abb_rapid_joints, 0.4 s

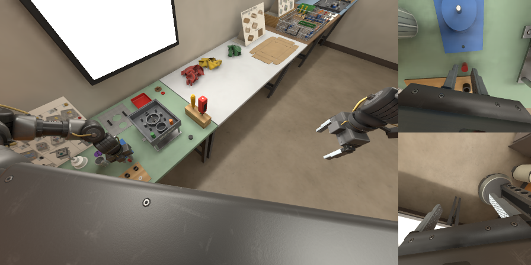R joints 115 64 -122 118 -77 5 -125, 419 -440 1128, 0 0 -100, -100 6 0, 110. L joints 65 66 -118 107 -42 -23 -20, 317 453 858, 0 0 -100, 59 -81 0, 30. Torso joints 911. Base. Camera 117 10 1591, 51 8 -86, 15 -99 0
T_ROB_R: MoveAbsJ [115.4,64.4,-122.0,118.4,-77.4,5.4,-124.8], vmax, fine, tool0;
T_ROB_R: g_MoveTo 110.0;
T_ROB_L: MoveAbsJ [65.3,66.2,-118.4,107.3,-42.2,-22.9,-20.4], vmax, fine, tool0;
T_ROB_L: g_MoveTo 30.3;
Set_torso [910.7];
Set_base [0.0,0.0,0.0];

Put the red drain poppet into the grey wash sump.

T_ROB_L: MoveAbsJ [63.9,65.3,-118.4,105.6,-40.6,-22.8,-21.2], vmax, fine, tool0;
